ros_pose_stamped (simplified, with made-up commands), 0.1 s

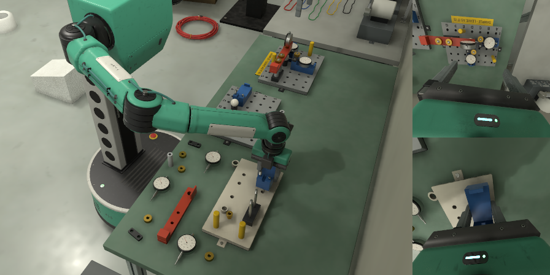R 753 -187 54, 0 0 -100, 100 10 0, 44. L 552 502 272, 0 0 -100, 0 100 0, 110. Base. Camera 1019 -974 1028, -38 60 -71, 85 53 0
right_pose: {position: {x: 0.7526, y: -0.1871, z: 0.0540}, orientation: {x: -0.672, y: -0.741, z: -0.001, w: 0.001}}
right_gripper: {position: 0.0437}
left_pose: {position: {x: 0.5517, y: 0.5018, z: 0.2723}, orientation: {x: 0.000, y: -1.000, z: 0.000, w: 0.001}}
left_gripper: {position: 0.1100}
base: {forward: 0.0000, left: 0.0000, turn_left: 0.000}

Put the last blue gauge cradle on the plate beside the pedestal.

right_pose: {position: {x: 0.7416, y: -0.1716, z: 0.0685}, orientation: {x: -0.703, y: -0.711, z: -0.001, w: 0.001}}
right_gripper: {position: 0.0327}
left_pose: {position: {x: 0.5513, y: 0.5022, z: 0.2724}, orientation: {x: 0.000, y: -1.000, z: 0.000, w: 0.001}}
base: {forward: 0.0002, left: 0.0001, turn_left: 0.000}
